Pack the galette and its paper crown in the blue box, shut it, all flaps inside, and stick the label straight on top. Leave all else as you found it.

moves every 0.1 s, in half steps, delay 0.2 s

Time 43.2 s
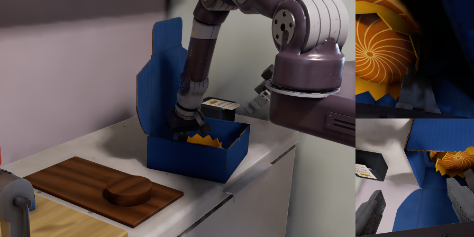C518 R558596592446569549460531414094e584488568 L507633578486594531409500458001e527516532

Le505508488
Le505508488
L500498497
Le506510487
Le506510487
Le506510487
Le506510487
hold
hold
L501498499499500501516
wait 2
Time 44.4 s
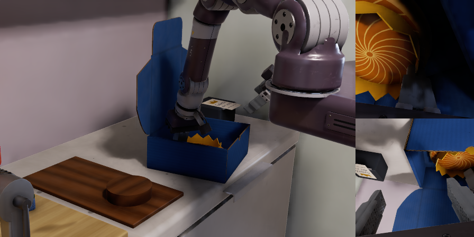C518 R558596592446569549460531414094e584488568 L507633578486594531409500458002e527516532

L501494496
L501484496
L501466499
L501450499
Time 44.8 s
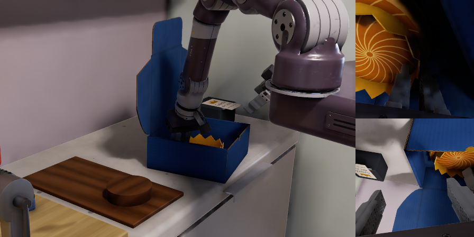C518 R558596592446569549460531414094e584488568 L507633578486594531409500458017e527515532

L504438493500500503500
L505430486503502505540
L507430471508508509540
L509436454511512515540
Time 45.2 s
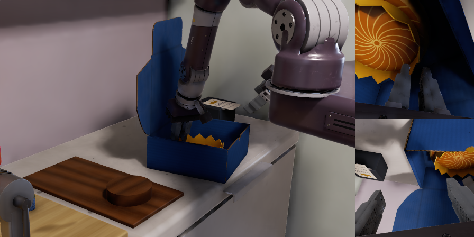C518 R558596592446569549460531414094e584488568 L507623578486594531409500458017e528507531

L515448435515516519540
L517454421520520523500
L519458412521520527500
L519460410522520530500
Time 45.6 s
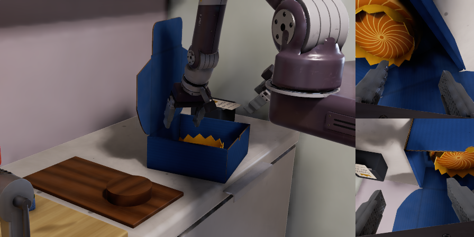C518 R558596592446569549460531414094e584488568 L509609567479588542406493467093e530490523

L519462415519518530500
L517466427516514527500
L511474443513510522500
L507484458508506515500
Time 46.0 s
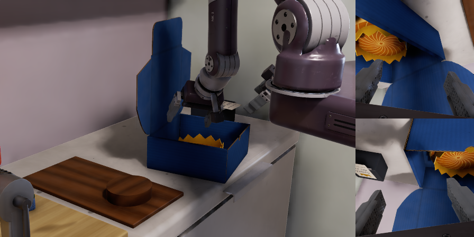C518 R558596592446569549460531414094e584488568 L513600550469576558405477478093e530488518

L504492477506502508500
L504496490
hold
L501498499
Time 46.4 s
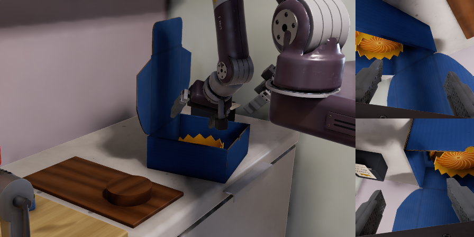C518 R558596592446569549460531414094e584488568 L514597543464569563407469480093e529490517

hold
B499499504
B497495515
B495489531
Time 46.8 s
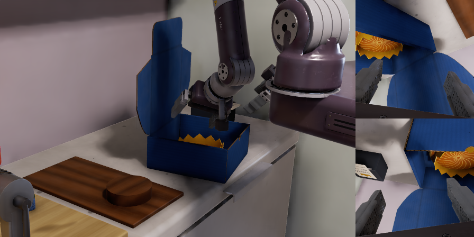C518 R558596592446569549460531414094e584488568 L514597543464569563407469480093e529490517

B493484546
B491480558
B489476567
B489474572
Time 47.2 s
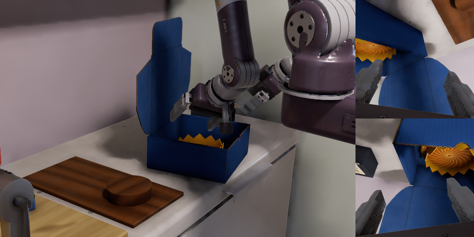C518 R551596588441569542471531409094e580488568 L514597533456569558410469469093e531490510

B489474574
B489475572
B489477567
B491480558
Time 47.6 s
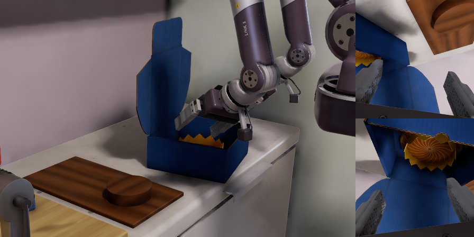C518 R543596581434569530488531406094e575488567 L516597520446569549417469453093e536490502

B493484547
B495489532
B497495516
hold
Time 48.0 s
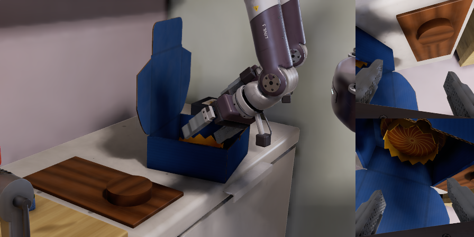C518 R536596573430569519504531405094e569488564 L520597509439569539427469439093e544490493

hold
hold
hold
hold
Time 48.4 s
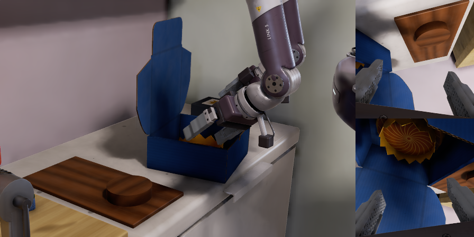C518 R535596572430569518505531405094e569488564 L519597508439569539427469439093e544490493

hold
hold
hold
R502496510499496499500 L495494506501506499500
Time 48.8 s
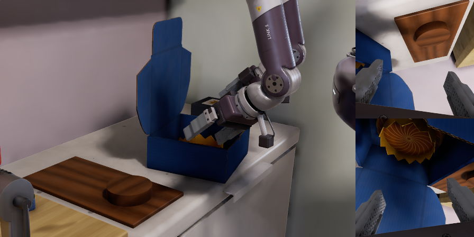C518 R535596572430569518505531405094e569488564 L520597508439569539427469439093e544490493

R501492523496492499500 L486488519504512496500
R500486543492484500500 L474478536507520493500
R498482562489476501500 L463470550506530490500
R499476582487470499500 L454462564509540487500
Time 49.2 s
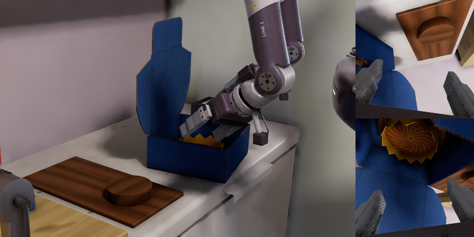C518 R535595577429569512511528405094e573486572 L516595512444569546421473444093e543486489

R500472596487468499500 L446454573512544484500
R503472602486466498500 L442452571512546484500
R503472602484464499500 L439452569512548484500
R504474600486462498500 L434456565512546487500
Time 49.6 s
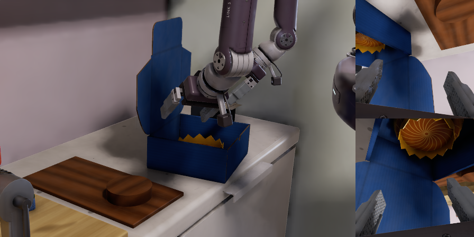C518 R534590596429570489532518407094e585482592 L505587527468570564406486468093e541480482

R504474597486464498500 L433460558512542487500
R504472597486464498500 L435466546508534488500
R501472595486464498500 L443474535506524490500
R488472586486468498500 L459482522504514496500
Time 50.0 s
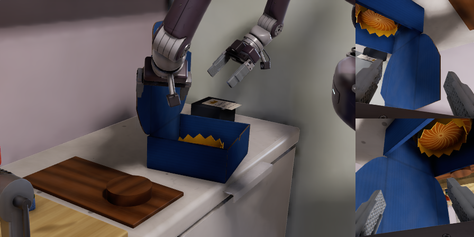C518 R535584618436568464556509418094e591487607 L491579540496566575400498497093e533486481

R472472571489472498500 L474488511
R456474552492478500500 L486492504503502500500
R448478534494484500500
R453484517
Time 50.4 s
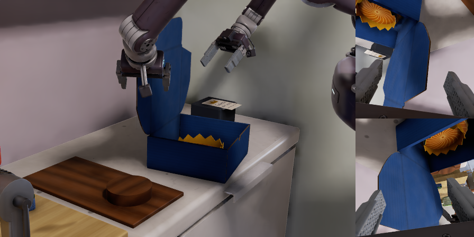C518 R531579634447566447571501430094e590499614 L484577544503565576400500504093e530491481

R463488505499498501500
R480492498
hold
R500496494
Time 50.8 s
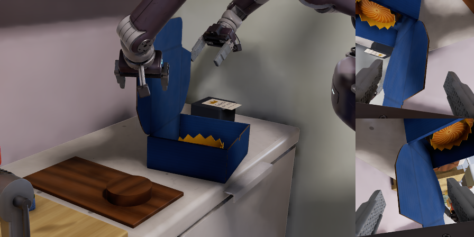C518 R522577638450565443575499433094e585514616 L484577544503564577400500504093e530492481

hold
hold
hold
R501498493
R501496490 L501498496
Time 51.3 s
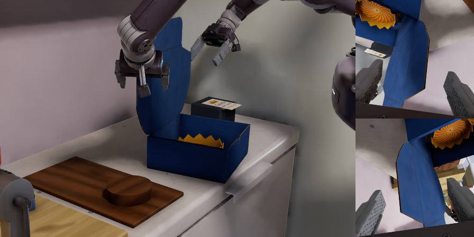C518 R522577638449565443574500433094e585514616 L484577544503564577400500504093e530492481

hold
hold
R501498496 L501498496
hold
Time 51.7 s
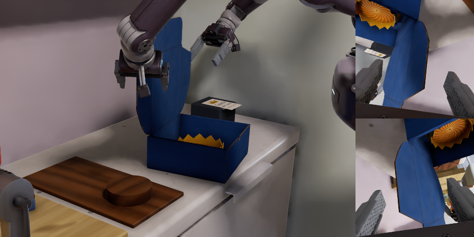C518 R522576637449565443574500433094e585513616 L484577544503564577400500504093e530492481

R501498496500500500490 L503498497500500500490
R498500493 L503502503
R495504490 L505506510
R489512482 L508514521500498500500
R483516474500498500500 L510522531
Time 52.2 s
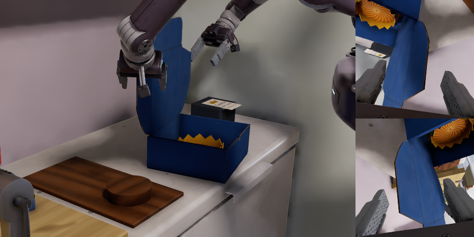C518 R521577637449565443575500433084e584514616 L484577545503564576400500504083e530493482

R480518471 L512526535
R479520473 L512524535
R485516478 L509518526
R492510482 L507512517
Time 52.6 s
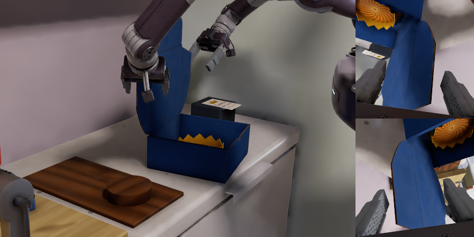C518 R516581632450565442575499434084e581515614 L486583553503565576400500503083e530497487

R497502489 L505506507500498500500
hold
hold
R503496497500500500460 L503496497500500500460
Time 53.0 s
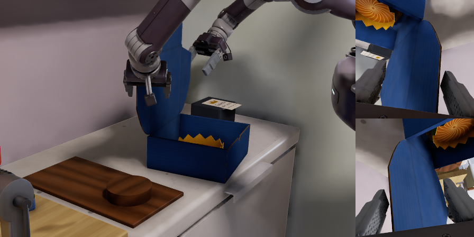C518 R515583630450564442575499434084e580515613 L487585555502565576400501503083e530498489

R503498497500500500460 L503498497500500500460
R503498497500500500460 L501498499500500500460
R501498496500500500460 L503498497500500500460
R500496494500498500464 L503498500500502500471
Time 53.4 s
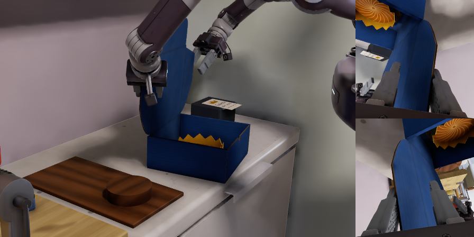C518 R515583630450565442575499434036e580515613 L487585555502565576400501502029e530498489

hold
L504498501503500500500
hold
hold
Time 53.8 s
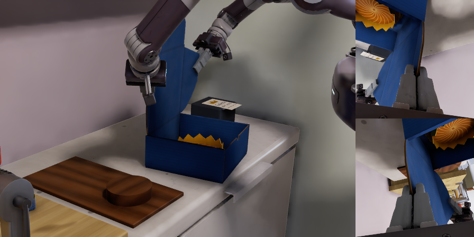C518 R515583631451565442576499435007e580516613 L486585555503565576400501503006e530498489

L504496501
R501498493
R501498493499502501500
R502498491499506501500 L507496501503496500500
R505496488500510503500 L510496501504490501500
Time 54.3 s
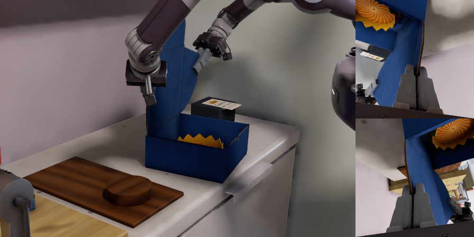C518 R515583631450565442575499434007e580515613 L487585555502565576400501503006e530498489

R509496484502520504500 L516496503506480502500
R513498479500528506500 L523496504506470502500
R518498473500536506500 L530498505504462504500
R519498469500542506500 L533498508504456504500
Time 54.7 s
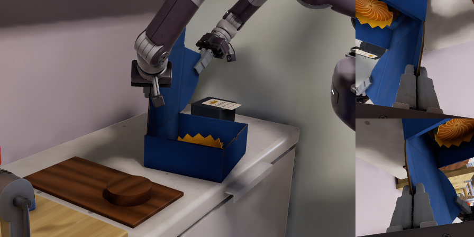C518 R516583629441563450565502424007e583505612 L488585555490564576401499488006e533493490

R519500466499546504500 L536500511506456502500
R518502465499546504500 L536502511506456502500
R515504462498546506500 L536504513506456502500
R513504461498544506500 L535504515507456504500
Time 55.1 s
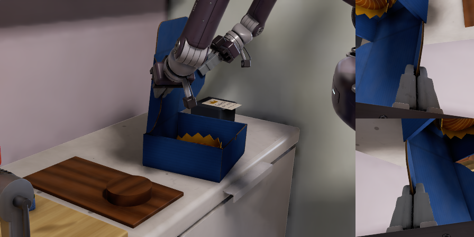C518 R520583626426561471540504408007e586494608 L494585556465562571409496459006e540488494

R513504461498544509500 L535504515509456505500
R513504461496544510500 L534506516510456506500
R512506460495544512500 L534508516512456508500
R510508461497544513500 L534508516513458509500
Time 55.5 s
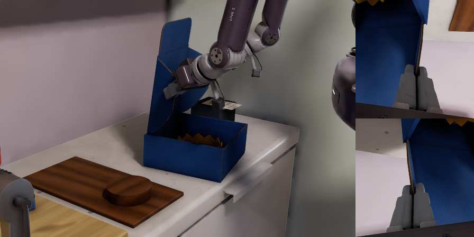C518 R523585619417555502501505400007e586488600 L500587559438557555431496427006e553489508

R509508463498544514500 L532508518515458510500
R509510463497542516500 L531510517516460512500
R512514465498536520500e447548469 L533516514518466516500
R517520469501528525500 L536522508520474520500
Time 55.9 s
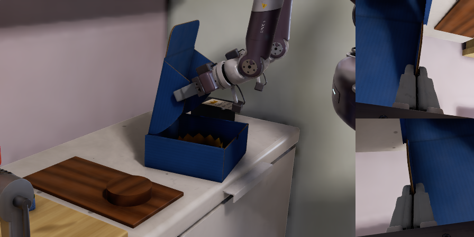C518 R525587613416546530467501406007e578492592 L506589562419547536459499409006e564496520

R522528472506518532500 L537532501520482529500
R528534474512508538500 L537540495518492534500
R531536480515498537500 L535542488515502537500
R529532486516490530500 L529540486510510533500
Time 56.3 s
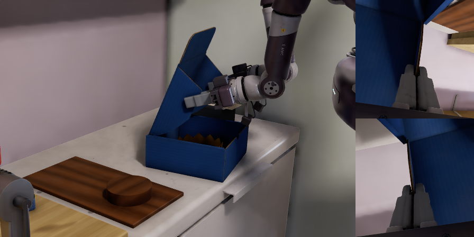C518 R529593608414525545453496412007e570512590 L513595562407525527473504404006e573513529

R522524490515486522500 L520530486503514527500
R518516495513484512500 L513522485497516519500
R511506497512484505500 L508512488496516510500
R508500497508486500500 L505506491496512504500
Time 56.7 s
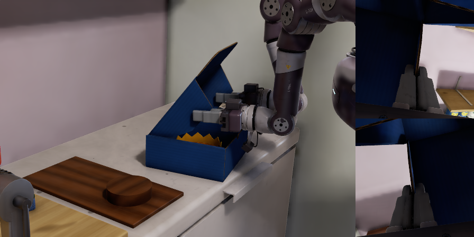C518 R534599608409505540459498409007e575531596 L516601559406505534466501406006e574530530

R504498496 L502502494496508502500e490502502
L503502497
hold
hold
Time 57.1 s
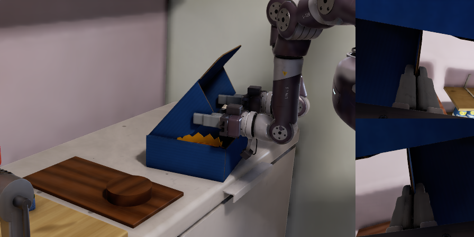C518 R535600608407503536464502407007e579532600 L517601558408503539461498408006e572531530

L503502500500502500528
hold
hold
hold
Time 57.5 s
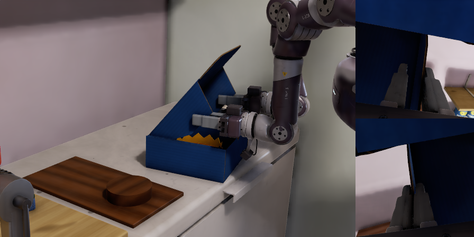C518 R535600608406504535465502406007e579531600 L517602558408503539461498408034e572531530

L505498494
L518498489
L533498481
L549498469501500499500
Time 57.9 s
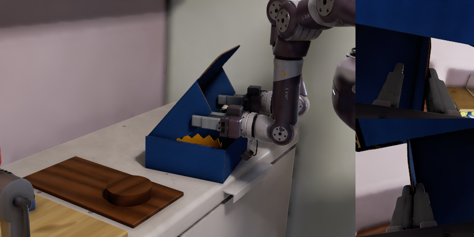C518 R535600608406504535465502406007e579531600 L518602558408503540460498408034e573531530

L554492457504500496500
L548480446508498494500
L528460445516494491525
L500434449526492486500
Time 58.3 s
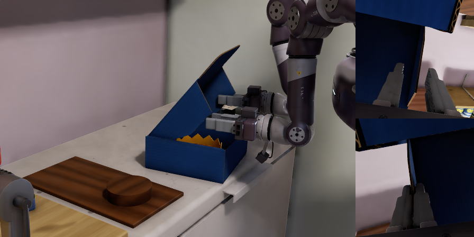C518 R535600608406504535465502406007e579531600 L528600550408505540460501408034e580529531

L478410464536490478500
L463392481542486471500
L457380494548484467500
L456376501551484467500
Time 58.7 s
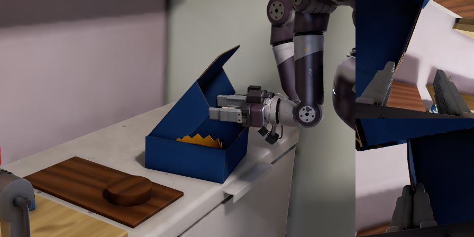C518 R535600608406504535465502406007e579531600 L525583543407511535469528409059e578508527

L461380511552484469500
L470392519551484467500
L484412534552484466500
L499438552552486466500
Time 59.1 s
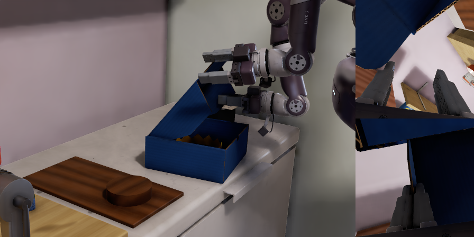C518 R535600608406504535465502406007e579531600 L517559545407521531490565424059e577480513

L513462570552486466500
L525478584553486464500
L531488586552486466500
L530492580546488469500
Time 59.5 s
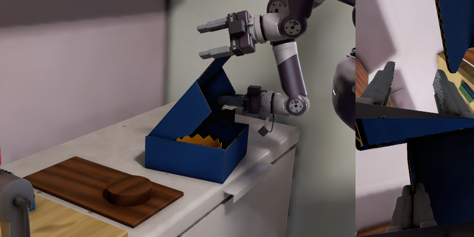C518 R535600608406504535465502406007e579531600 L519551559411533530517587454059e581471509

L525496562535490475500
L518496540526494483500
L514500520516498491495
L516504503
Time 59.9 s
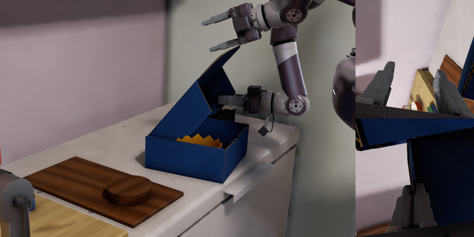C518 R535600608406504535465502406007e579531600 L523550573414540533535591480059e584472511

L522512490500500497500
L527520484498500496500
L532530483497500492500
L533536484495500488500
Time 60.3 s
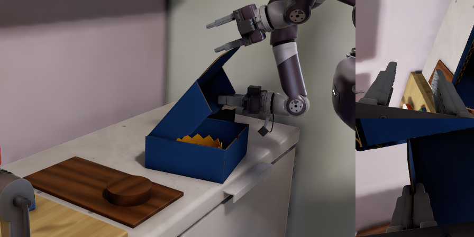C518 R535600608406504535465502406007e579531600 L527552574416542534539591484054e585473512

L529542486494500486500
L522548487492500485500
L514552491492500482500
L504552496492500479500
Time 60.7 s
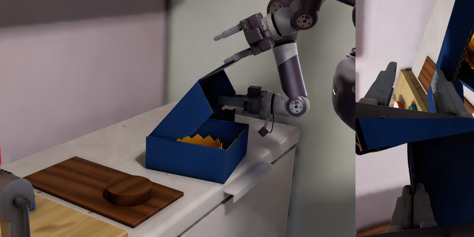C518 R535600607406503535466502406007e579532600 L533561571420551532547586480054e587474513

L496556499492500476500
L485556502490500475500
L479554505489500474513
L478548504490500475500
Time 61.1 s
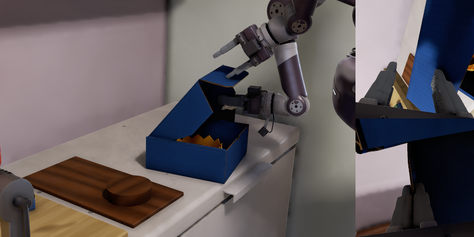C518 R535600608406504535465502406007e579532600 L532572572430565528560576475054e583478516

L478542504490502478497
L476534506492502479500
L476528506493500481486
L479524505493500483500
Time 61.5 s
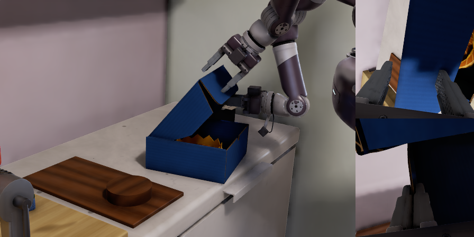C518 R535600608406504535465502406007e579531600 L528581573442578523572562470063e576482518

L480524504494500486492
L478520504495500488500
L477526501495500488492
L478520504497500489500
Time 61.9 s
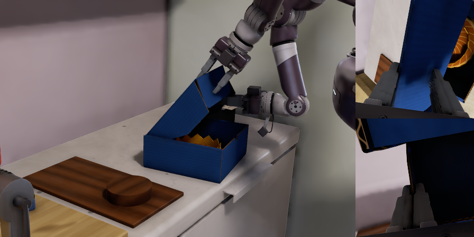C518 R535600608407504536464502407007e578532599 L524585575451585519579553468046e571485519

L486516501495500490500
hold
hold
hold
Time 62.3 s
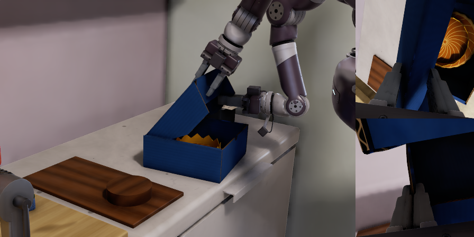C518 R535600608407504535465502407007e579531600 L521587576456588517582547466039e568488520

R503496497501498501529
R503496497
hold
R501498496
R505498494 L498500496
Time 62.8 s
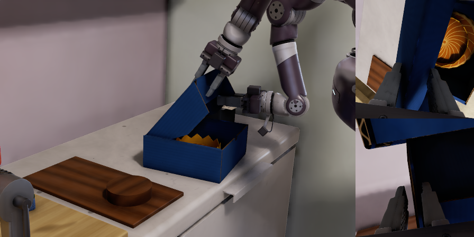C518 R535600608406504535465502406035e579531600 L521588576456588517582547466040e568488520

R516498491
R533498487
R554498484
R569500489
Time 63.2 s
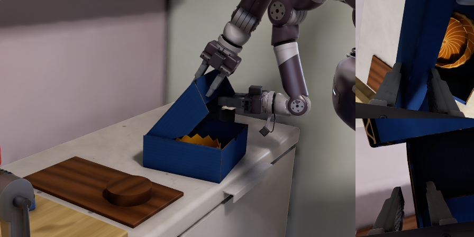C518 R537599607406504535465502406036e581532601 L521588576456588517582547466040e568488520

R574500504503500500500
R567500524507498495535
R554502545515496489500
R539506559523494483500 L498502493501500501500
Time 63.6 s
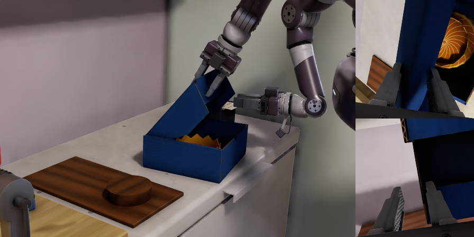C518 R552600607406504535465504406036e599534610 L521588576456588517582547466040e568488520

R526510561531494474500 L498508487503502503500
R516510560538492467500 L503516481502504504500
R513512557542492465500 L513526479503502508500
R513512557543492463500 L523534480505500512500
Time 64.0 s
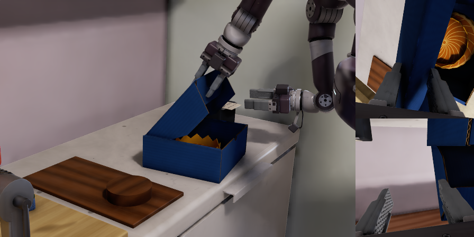C518 R559602619406512533471526408071e612527615 L521589575455587519581548466040e568488520

R515512559543492463500 L532542483505500515500
R516512560543492463500 L534548482507500517500
R515514559542492465500 L532550485508500518500e525538523
R515512559543492463500 L526546489508500515500e521538524
